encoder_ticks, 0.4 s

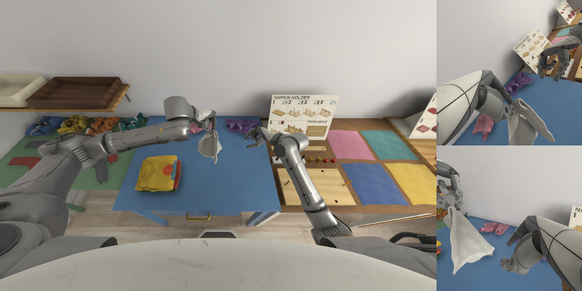R joints 6 21 -14 116 41 -61 26, 579 -150 982, 3 60 -80, 98 14 15, 18, tips 15 27 134, 16 75 135, 7 47 80, -11 43 71. L joints 48 44 -62 121 34 -63 56, 588 32 1064, -1 -17 -99, -85 52 -9, 0, tips 17 -42 134, 19 -59 135, 7 -48 68, -11 -47 60. Torso joints 888. Base. Head 0 54. Camera 129 0 1576, 58 0 -81, 0 -100 0
2122,2290,1892,3372,2517,1356,2349,18,15,27,134,16,75,135,7,47,80,-11,43,71,2589,2543,1345,3425,2437,1335,2687,0,17,-42,134,19,-59,135,7,-48,68,-11,-47,60,888,0,0,2048,2049,2663

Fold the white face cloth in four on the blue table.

2080,2258,1899,3364,2536,1410,2344,22,14,24,134,16,78,135,7,47,80,-11,43,71,2560,2531,1357,3461,2373,1234,2799,0,18,-58,128,20,-45,129,7,-48,68,-11,-46,61,888,0,0,2048,2048,2663
